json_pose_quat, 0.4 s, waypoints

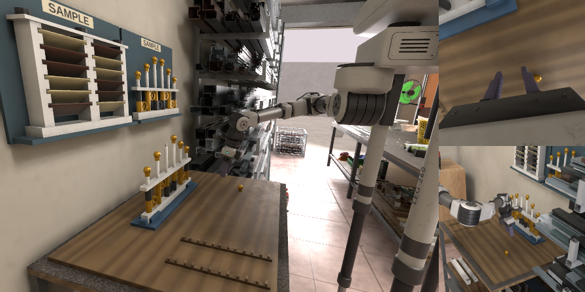R 642 -157 120, 21 -3 -98, -9 -100 1, 40. Base. Camera 448 700 447, 24 -94 -24, -96 -26 4
{"arm": {"position": [0.642, -0.157, 0.120], "rotation": [0.008, 0.993, -0.044, 0.107], "gripper": 0.040}, "base": [0.000, 0.000, 0.000]}

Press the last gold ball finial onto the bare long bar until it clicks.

{"arm": {"position": [0.583, -0.219, 0.078], "rotation": [0.001, 1.000, -0.027, 0.000]}}
